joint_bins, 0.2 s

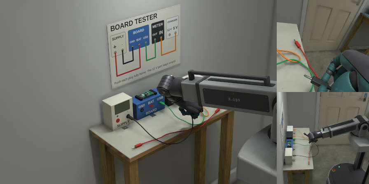R joints -7 79 58 -35 -97 148, 558 -68 58, 26 -20 -94, -69 -72 -4, 0, tips 18 37 104, 20 57 104, 7 33 71, -8 29 64, -17 31 57. Torso joints 699. Base. Camera -550 1185 1041, 67 -58 -46, -67 -74 -4

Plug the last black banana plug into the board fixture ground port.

119 129 136 122 138 110 0 128 130 127 128 126 127 128 128 127 128 128 128 128 128 128 128 128 128 128
